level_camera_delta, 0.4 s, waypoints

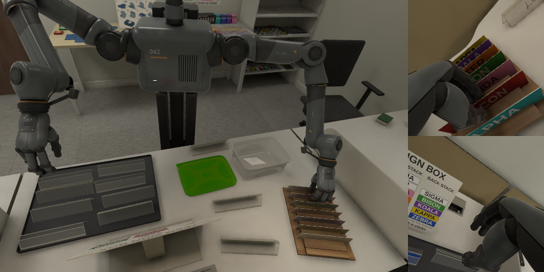R -383 487 395, 1 100 0, 7 0 -100, 40, tips 17 18 124, 26 74 124, 6 75 125, -13 40 66. L 508 761 502, 0 100 0, 8 0 100, 15, tips 17 -31 124, 25 -63 124, 6 -63 124, -14 -63 121. Base. Camera 814, 5 68 73, 100 -7 0

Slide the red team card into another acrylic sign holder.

R499500500500500500499t500499500i500500500m500499500r500500500 L501500500500500500496t500496500i500502500m500502500r500504500 B500500500
